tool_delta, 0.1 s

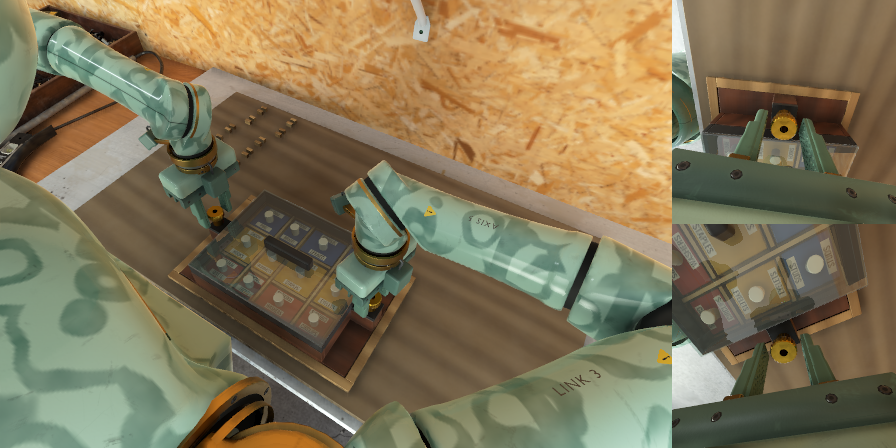R 54 546 302, 0 100 0, 69 0 73, 38. L -209 546 468, 0 100 1, 63 0 77, 38. Base. Camera 639, 0 78 63, 100 0 0

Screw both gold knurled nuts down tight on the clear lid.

R500500500500500441500 L500500499500500441500 B500500500
